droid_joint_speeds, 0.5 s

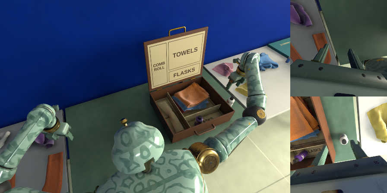R joints 154 82 -112 59 -148 139 -77, 436 -686 179, 10 0 -100, -1 -100 0, 68. L joints 134 62 -85 113 160 -137 77, 477 296 214, 10 0 -100, -49 -87 -5, 59. Torso joints 156. Base. Camera -30 48 924, 62 -22 -75, -38 -92 -5

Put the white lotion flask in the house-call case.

[-0.13, 0.19, 0.03, 0.09, 0.12, -0.24, 0.10, 0.38, 0.00, 0.00, 0.00, 0.00, 0.00, 0.00, 0.00, 0.47, 0.000, 0.000, 0.000, 0.000]
